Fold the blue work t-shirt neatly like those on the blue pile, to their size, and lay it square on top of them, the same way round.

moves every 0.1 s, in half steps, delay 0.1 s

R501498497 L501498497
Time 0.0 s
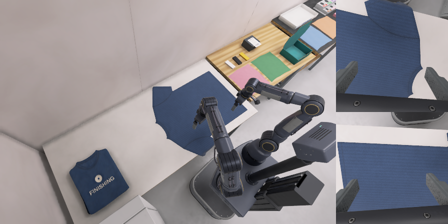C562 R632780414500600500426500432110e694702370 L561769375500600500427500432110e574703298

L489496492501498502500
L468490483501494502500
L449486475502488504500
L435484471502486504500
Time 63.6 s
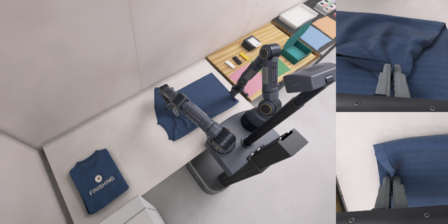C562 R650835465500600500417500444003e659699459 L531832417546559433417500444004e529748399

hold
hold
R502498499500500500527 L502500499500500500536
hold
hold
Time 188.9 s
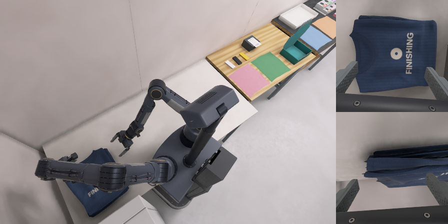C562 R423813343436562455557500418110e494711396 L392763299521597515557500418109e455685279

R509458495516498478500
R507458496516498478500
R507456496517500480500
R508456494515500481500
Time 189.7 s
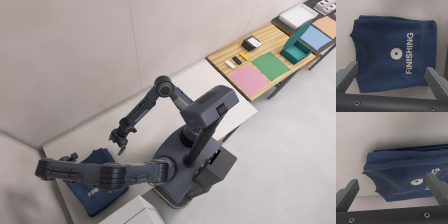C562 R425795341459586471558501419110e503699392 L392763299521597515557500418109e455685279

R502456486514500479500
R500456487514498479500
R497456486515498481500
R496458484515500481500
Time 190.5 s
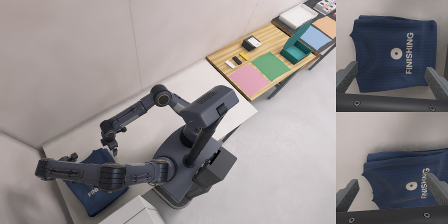C562 R423778335485598490559500419110e498701378 L392763299521597515557500418109e455685279

R491464482510500485500
R490466481511500487500
R491470482510500488500
R496482488505500493500
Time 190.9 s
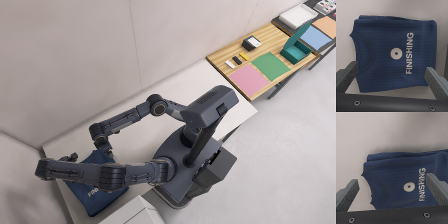C562 R420770331496600497560500420110e493708368 L392763299521597515557500418109e455685279

hold
R504498503
hold
R503500501500500500460 L500498500500500500460
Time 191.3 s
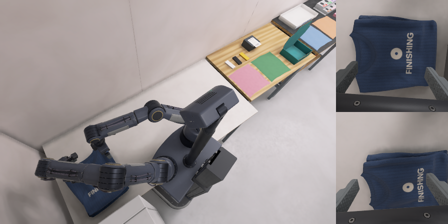C562 R419768329499600500560500420110e491711363 L392763299521597515557500418109e455685279

R505508504497500504460 L488504495496500502500
R506518508494500510460 L475512491496500505500
R508522511490500512462 L468516490495498507500
R509524513490500512500 L463516490494498510500
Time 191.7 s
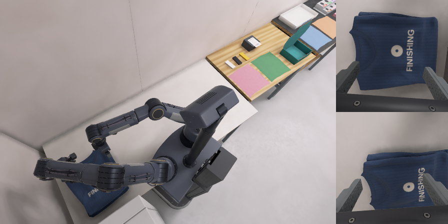C562 R419770330496600498560500420092e492709366 L389764298520597513557500418097e452686279

R509526513491500514500 L462518488492498511500
R509528513490500515500e515480546 L459522487492498511500
R508528511488498515500 L459524487492498511500
R508530511488498515500 L459526487492500511500
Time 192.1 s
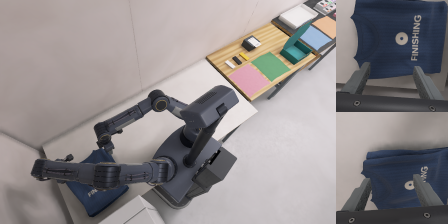C562 R421776333487599491560501420068e496703375 L380768295513599509558500419069e448689281

R509532513488500515500 L459528486491500514500
R509532513488500515500 L459528486491498514500
R507532512488500515500 L459528487491498514500
R506534511486498516500 L459532487490498512500e474522502
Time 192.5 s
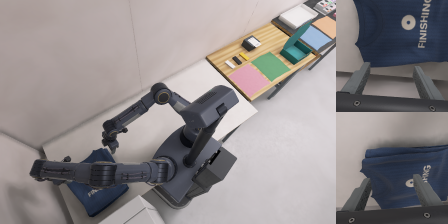C562 R422783335476596483560500420068e499700383 L371774293505600503559500419069e443693282

R504534512486498516500 L462532488490498512500
R504534512487500518500 L461536486491498514500
R503534510487500518500 L463536490490498515500
R504536507485500519500 L465538489490498515500
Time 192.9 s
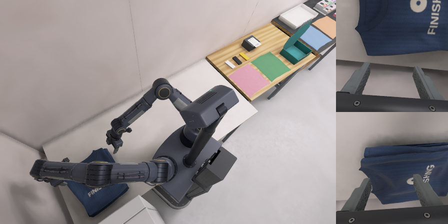C562 R422790338465590474561500420068e501700390 L362782290496600497560500420069e438697283

R501536506486498516500 L466538491491498514500
R498536505486500516500 L469538489490498512500
R497536504485500519500 L470542491492498511500
R497536504485500519500 L471544493494498510500
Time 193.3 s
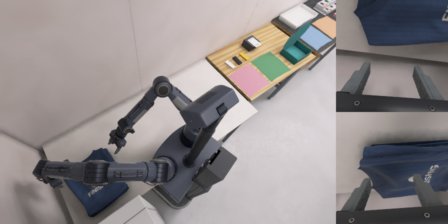C562 R422798339455582465561500421068e500702395 L354790288487599490561500421069e434701286

R498534505487500518500 L474544489495498507500
R498534505487500518500 L475548491495498507500
R497534504487500518500 L476550492495498507500
R497532504484500517500 L478550493495498507500
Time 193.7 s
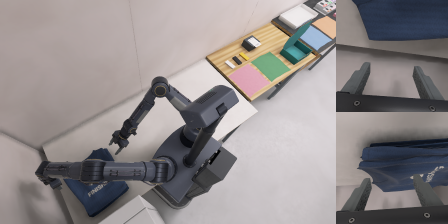C562 R421806340444572458561500421068e497707397 L348800286482597486562500422069e428707288

R497532504486500516500 L482548496496498505500
R497532504486500516500 L485548497497498506500
R496532502487500518500 L491548496497500506500
R497530504489500517500 L495546496496500505500
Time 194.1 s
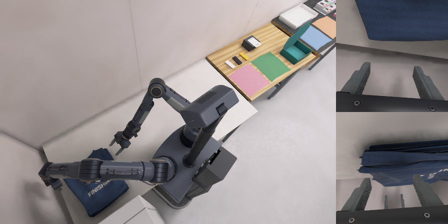C562 R419813340436560451561500421068e493716401 L343811285479596482563500423069e423714290

R497528504488500515500 L499544498
R497528504488500515500 L500542500499500503500
R497526504488500515500 L502540499
R498526501489500513500 L502540499
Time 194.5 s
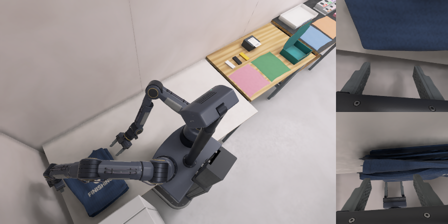C562 R418819341430548446561500421068e489727406 L342821285477595481563500423069e420720292

R495526498493500508500 L502538499
R490526494 L502536499
R487526489 L502534499
R486524487 L503532501
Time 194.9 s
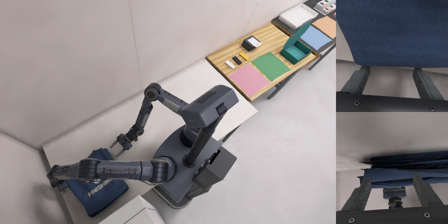C562 R417825341427540444561500421068e487737408 L342830284476595481564500423069e418725292

R491512491 L503516501
hold
hold
hold
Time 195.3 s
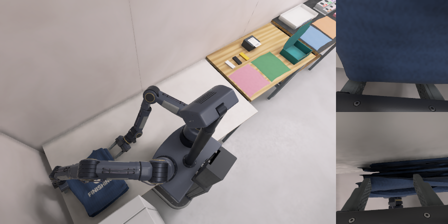C562 R414828339427540444561500421068e485740407 L342834285476595481564500423069e417728293

L503498501
hold
R501498497 L505498502
R497498495 L507498505
R495496494 L511496508
R494496492 L511496508e502496499
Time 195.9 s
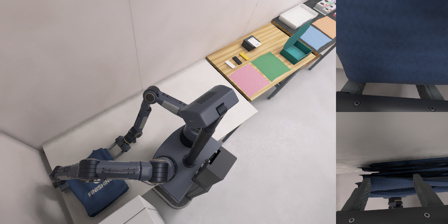C562 R414828338427540444561500421068e485740406 L342834285476595481563500423069e417728293

R494496492 L511496508e501498497
R492496493 L513498507
R493496495 L514498509
R495496494 L512496510
